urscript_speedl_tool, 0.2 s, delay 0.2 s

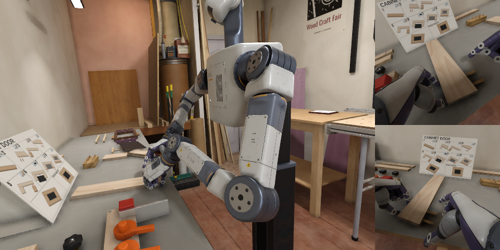R -176 341 855, 2 83 -56, -97 -11 -20, 70, tips 15 -11 123, 15 105 124, 7 44 74, -10 41 66, -21 39 60. L -163 371 722, -7 94 33, 98 0 20, 20, tips 15 -22 124, 15 -70 125, 6 -44 74, -10 -40 66, -22 -39 60. Base. Camera 386, -1 18 98, 100 8 0

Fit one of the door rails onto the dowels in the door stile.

speedl(in_tool([-0.080, 0.121, -0.108, -0.17, -0.17, 0.62]), a=5) # right
rq_move(75) # right
set_thumb([0.000, 0.000, 0.000]) # right
set_index([0.000, 0.000, 0.000]) # right
set_middle([0.000, 0.000, 0.000]) # right
set_ring([0.000, 0.000, 0.000]) # right
set_little([0.000, 0.000, 0.000]) # right
speedl(in_tool([0.000, 0.000, 0.000, 0.00, 0.00, 0.00]), a=5) # left
rq_move(203) # left
set_thumb([-0.002, -0.008, 0.002]) # left
set_index([0.000, 0.000, 0.000]) # left
set_middle([0.000, 0.000, 0.000]) # left
set_ring([0.000, 0.000, 0.000]) # left
set_little([0.000, 0.000, 0.000]) # left
set_base([0.000, 0.000, 0.00])
